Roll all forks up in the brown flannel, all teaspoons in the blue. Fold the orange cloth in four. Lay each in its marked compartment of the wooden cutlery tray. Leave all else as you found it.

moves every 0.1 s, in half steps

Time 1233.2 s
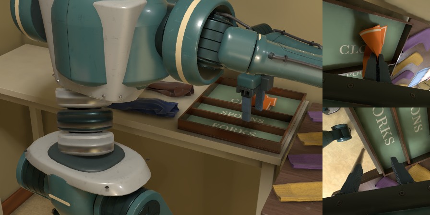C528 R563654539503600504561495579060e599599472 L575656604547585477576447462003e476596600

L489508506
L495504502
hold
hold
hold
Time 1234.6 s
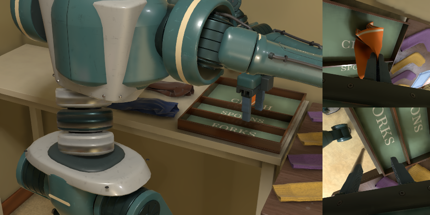C528 R563654539503600504561495579060e599599472 L575646605539590481581457460003e480590599

L497472501505500513500
L489476506505500513500
L478480511507500514500
L465482518508500516500
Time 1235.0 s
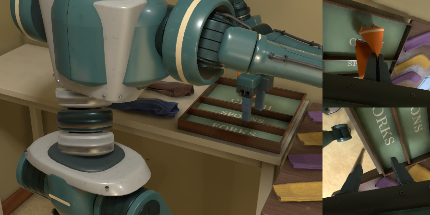C528 R563654539503600504561495579060e599599472 L571641606530594486585467458003e482585598

L456484523509500519500e491470511
L451484525509500519500
L449486524508500518500
L452488523507500516500
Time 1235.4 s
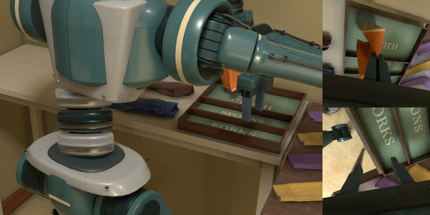C528 R563654539503600504561495579060e599599472 L561638612517598492588482457003e478579601

L459490522507500514500
L468494515504500510500
L478496511503500508500
hold
